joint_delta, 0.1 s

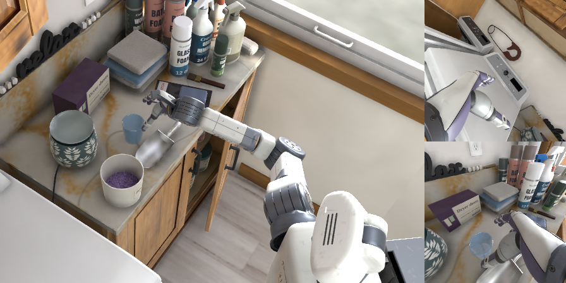R joints -32 50 55 110 27 -78 94, 356 -713 118, 57 -10 -82, -18 -98 0, 94, tips 15 -8 124, 24 102 125, 7 102 125, -10 40 66, -22 40 59. L joints 46 16 -31 140 21 -87 115, 483 -6 353, 35 -91 -19, -93 -37 5, 96, tips 15 12 123, 21 -106 124, 4 -106 125, -13 -107 122, -28 -104 102. Torso joints 661. Base. Camera 479 359 1387, -19 -59 -79, -98 16 12

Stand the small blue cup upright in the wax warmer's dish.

R495503480495493512518500t500501500i500500500m500500500r500500499l500500499 L501500500500500499500500 B500500500
